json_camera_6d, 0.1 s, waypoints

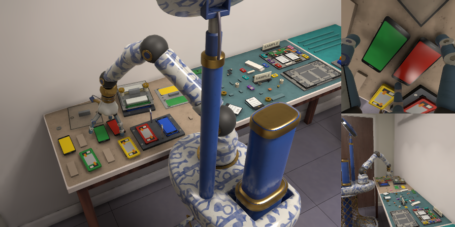R -287 62 1528, -12 81 57, 85 -21 48, 142, tips 0 -80 146, 69 40 147, -69 40 147. Base. Camera 1046, -4 -76 -64
{"arm": {"position": [-0.287, 0.062, 1.528], "rotation": [-0.505, -0.543, 0.670, 0.855, -0.209, 0.475], "gripper": 0.142, "thumb": [0.000, -0.080, 0.146], "index": [0.069, 0.040, 0.147], "middle": [-0.069, 0.040, 0.147]}, "base": [0.000, 0.000, 0.000]}

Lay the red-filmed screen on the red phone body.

{"arm": {"position": [-0.286, 0.067, 1.532], "rotation": [-0.497, -0.542, 0.677, 0.860, -0.206, 0.467], "gripper": 0.140, "thumb": [0.000, -0.080, 0.146], "index": [0.066, 0.038, 0.146], "middle": [-0.067, 0.039, 0.146]}, "base": [0.000, 0.000, 0.000]}
